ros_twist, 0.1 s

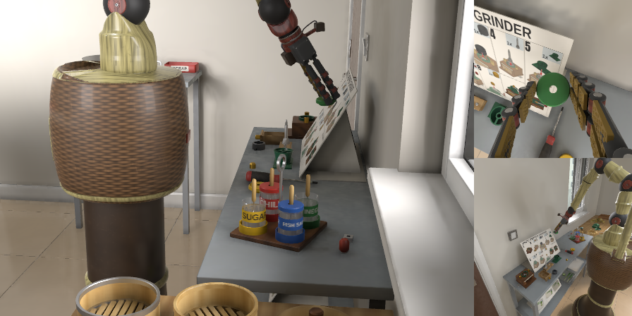R 588 -30 257, 52 21 -83, 37 -93 0, 55. Camera 472 -1832 603, -7 96 -29, 100 7 1

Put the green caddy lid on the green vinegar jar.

twist: {linear: {x: -0.036, y: -0.233, z: -0.042}, angular: {x: -0.05, y: 0.10, z: 0.02}}
gripper: {position: 0.046}
